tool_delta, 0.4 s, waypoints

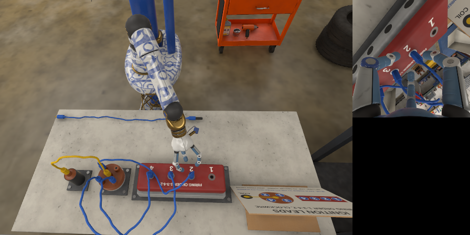R 21 850 292, 22 82 -53, 25 -57 -78, 56, tips 0 -35 146, 33 18 146, -32 18 146. Base. Camera 1014, -3 85 52, 100 3 0

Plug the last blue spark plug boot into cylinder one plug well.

R511444458521504548506t500496501i501502500m497502500
